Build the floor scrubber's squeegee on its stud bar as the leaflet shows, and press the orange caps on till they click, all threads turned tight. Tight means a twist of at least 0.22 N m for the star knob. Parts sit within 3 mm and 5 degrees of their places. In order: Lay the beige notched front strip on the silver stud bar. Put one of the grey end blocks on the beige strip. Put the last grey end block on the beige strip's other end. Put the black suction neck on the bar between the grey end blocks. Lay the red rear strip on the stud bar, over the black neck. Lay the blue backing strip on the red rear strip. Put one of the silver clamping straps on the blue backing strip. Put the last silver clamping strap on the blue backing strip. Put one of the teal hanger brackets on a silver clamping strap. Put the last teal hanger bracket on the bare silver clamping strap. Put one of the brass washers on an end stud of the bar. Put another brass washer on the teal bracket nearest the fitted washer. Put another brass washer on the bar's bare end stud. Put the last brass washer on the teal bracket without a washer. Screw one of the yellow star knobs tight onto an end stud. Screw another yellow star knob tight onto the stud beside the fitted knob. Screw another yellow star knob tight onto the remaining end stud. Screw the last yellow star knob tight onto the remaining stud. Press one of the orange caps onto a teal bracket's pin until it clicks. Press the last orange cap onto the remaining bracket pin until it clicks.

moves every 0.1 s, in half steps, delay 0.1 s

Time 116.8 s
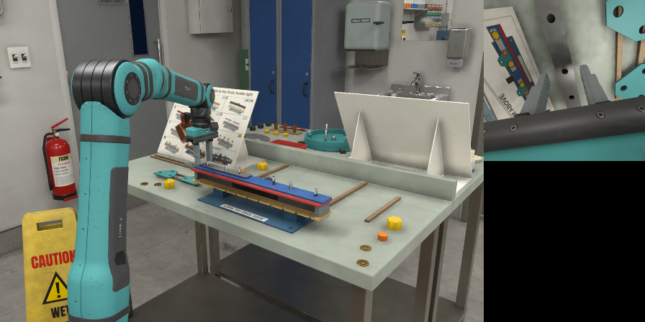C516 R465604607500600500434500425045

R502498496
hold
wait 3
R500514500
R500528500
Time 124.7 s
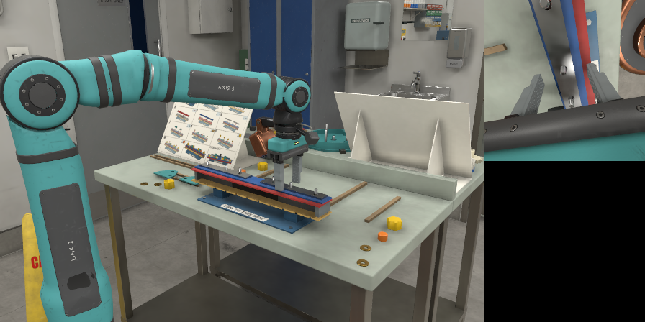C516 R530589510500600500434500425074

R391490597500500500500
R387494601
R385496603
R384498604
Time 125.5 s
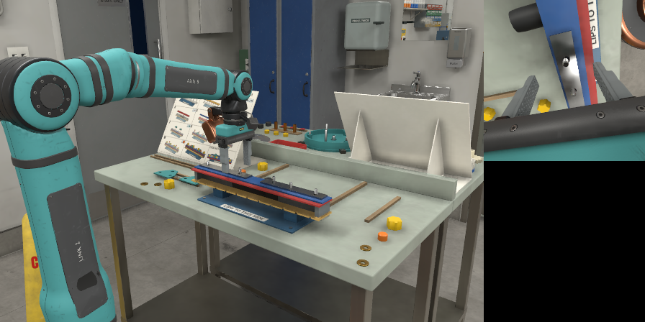C516 R495588542501600499434500425080

R384498604
R385500603
R385500603
R387498604
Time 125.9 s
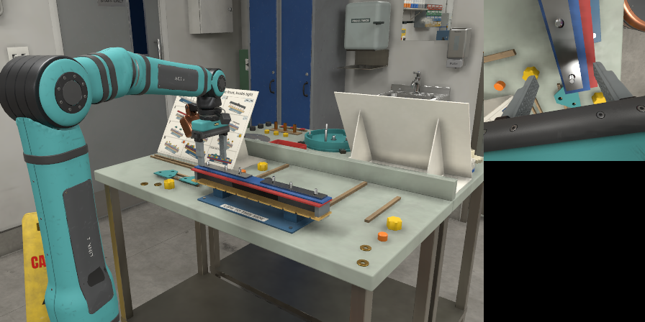C516 R476588559501600499434500425080

R385500606
R385502606
R385510603
R387522601
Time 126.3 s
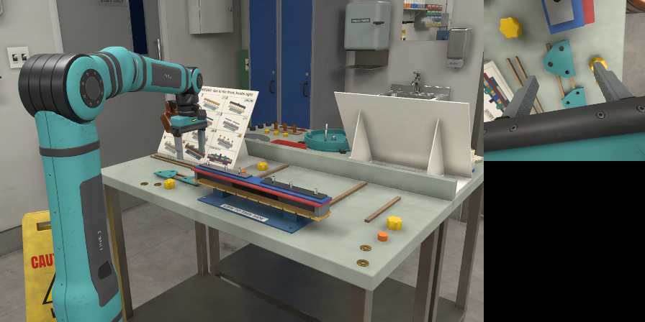C516 R458588576501600499434500425080

R393538596
R412564579
R436580558
R462578533
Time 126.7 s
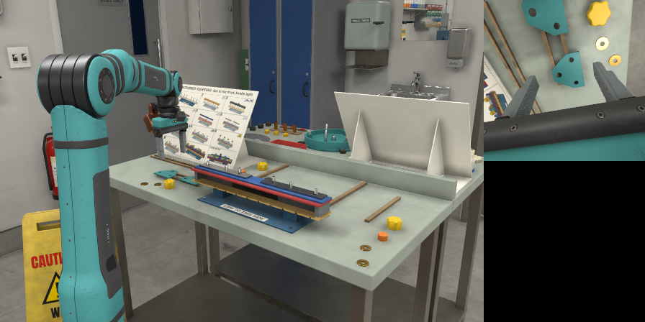C516 R440593592501600499434500425080

R483562514
R494536502
hold
hold
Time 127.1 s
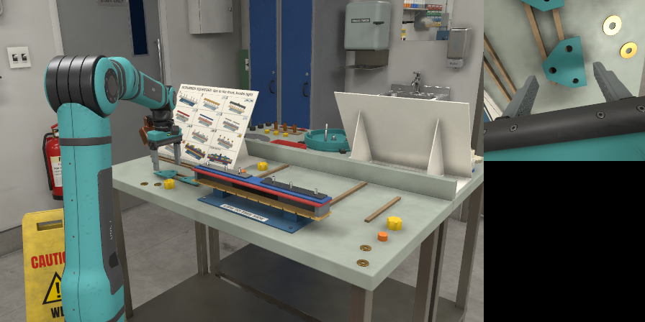C516 R435605597500600500434500425080

hold
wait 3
R503498497
R505498496
hold
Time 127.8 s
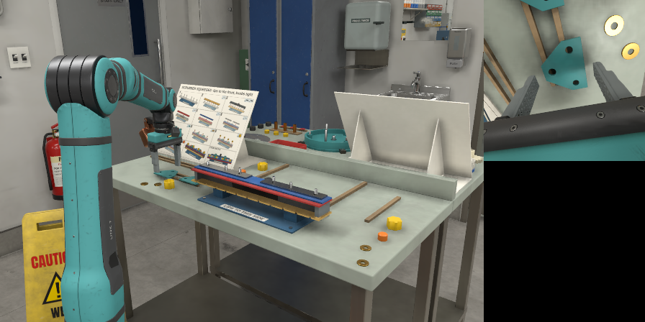C516 R436605597500600500434500425080

hold
hold
hold
R502510499
R500522497
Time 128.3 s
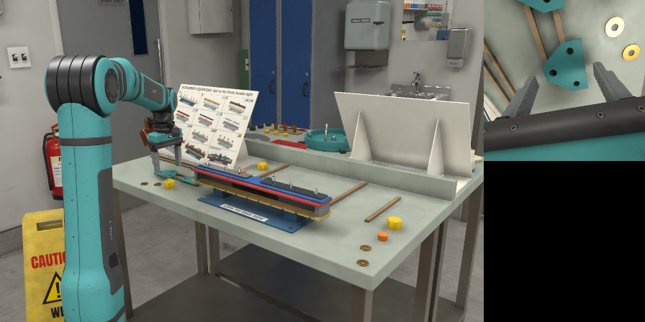C516 R436605596500600500434500425080

R500526497
R500520497
R500510497
hold
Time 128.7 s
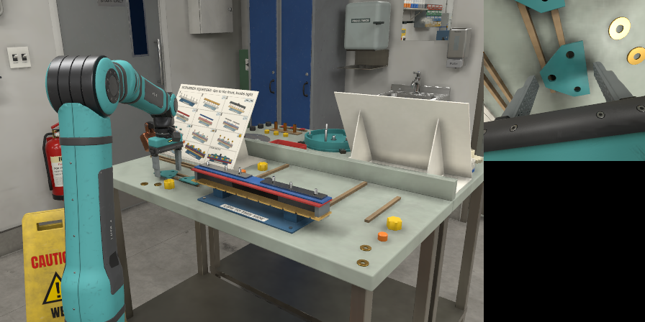C516 R436609596500600500434500425080

hold
R502498499500500500460
R502496499500500500460
R502496499500500500460
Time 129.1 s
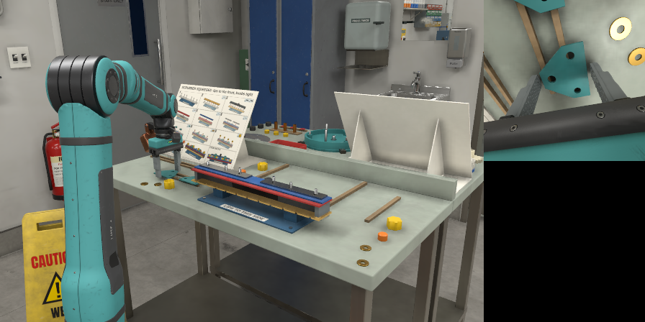C516 R436610596500600500434500425064

R500496497500500500490
R500496497501500502490
R500496497501500502490
hold
hold
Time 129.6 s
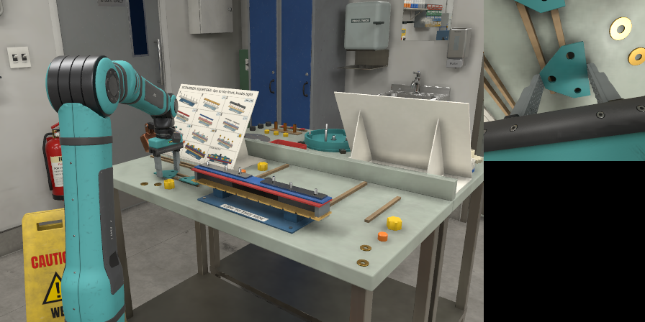C516 R436610596500600500434500425063

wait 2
R500474497
R503446495
R512406487
R526382475
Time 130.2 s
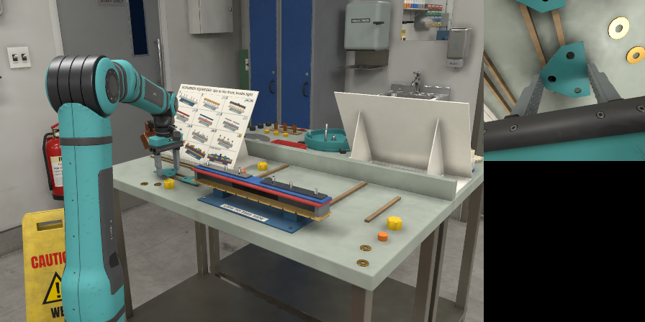C516 R436608596500600500434500425063

R550374457
R571382435
R594408416
R609436403499500498500
